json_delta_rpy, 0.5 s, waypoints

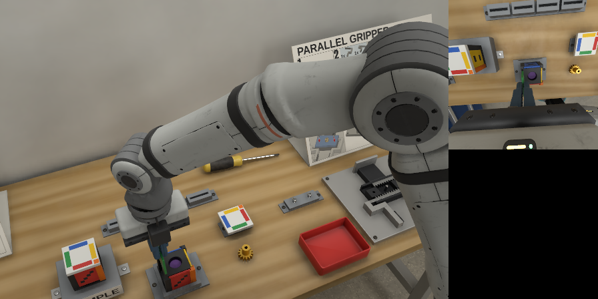R 324 425 920, -1 -1 -100, 21 -98 1, 3. Camera -118 400 1584, 70 -15 -69, -21 -98 0

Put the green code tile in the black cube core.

{"arm": {"position": {"x": 0.6, "y": 0.1, "z": -5.1}, "rotation": {"roll": 0.0, "pitch": -0.4, "yaw": 0.1}, "grip": 0.00}}
